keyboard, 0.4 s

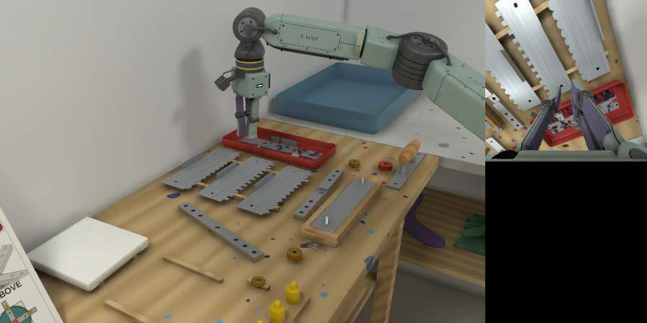R 16 451 1132, 0 100 0, -51 0 86, 18. Base. Camera 1366, 0 43 90, 100 0 0

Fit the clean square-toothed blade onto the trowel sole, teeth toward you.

> a48 r5 s63 q23
